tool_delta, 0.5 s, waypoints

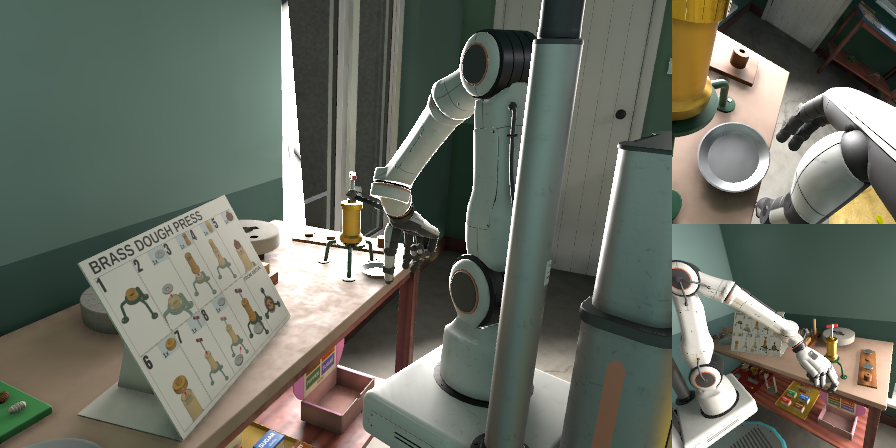R 176 523 1286, -6 100 5, 60 -1 80, 82, tips 22 15 177, 34 118 178, 9 117 178, -14 57 94, -30 55 85. Base. Camera 548, 1 30 95, 100 -2 0

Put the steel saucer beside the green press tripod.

R491499500499511514462t500518500i500476500m500477500r500500500l500500500 B500500500
